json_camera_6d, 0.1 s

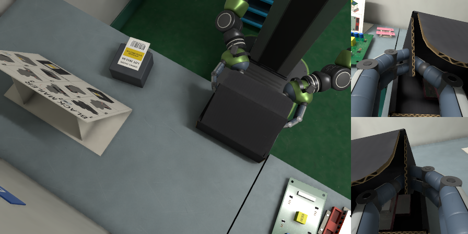R 141 -82 963, -45 88 -16, -88 -41 23, 0, tips 0 -7 144, 12 7 145, -12 7 144. L 317 18 932, -56 82 -14, -83 -56 7, 0, tips 0 8 144, 12 -7 145, -12 -6 144. Base. Camera 1812, 1 -32 -95
{"right": {"position": [0.141, -0.082, 0.963], "rotation": [-0.142, -0.241, -0.960, -0.884, -0.406, 0.233], "gripper": 0.000, "thumb": [0.000, -0.007, 0.144], "index": [0.012, 0.007, 0.145], "middle": [-0.012, 0.007, 0.144]}, "left": {"position": [0.317, 0.018, 0.932], "rotation": [0.017, -0.154, -0.988, -0.826, -0.558, 0.073], "gripper": 0.000, "thumb": [0.000, 0.008, 0.144], "index": [0.012, -0.007, 0.145], "middle": [-0.012, -0.006, 0.144]}, "base": [0.000, 0.000, 0.000]}

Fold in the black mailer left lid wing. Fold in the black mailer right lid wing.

{"right": {"position": [0.141, -0.082, 0.965], "rotation": [-0.122, -0.259, -0.958, -0.887, -0.405, 0.222], "gripper": 0.000, "thumb": [0.000, 0.018, 0.127], "index": [0.012, -0.017, 0.132], "middle": [-0.012, -0.012, 0.135]}, "left": {"position": [0.318, 0.018, 0.934], "rotation": [0.020, -0.178, -0.984, -0.824, -0.560, 0.085], "gripper": 0.000, "thumb": [0.000, -0.019, 0.127], "index": [0.012, 0.017, 0.132], "middle": [-0.012, 0.009, 0.137]}, "base": [0.000, 0.000, 0.000]}
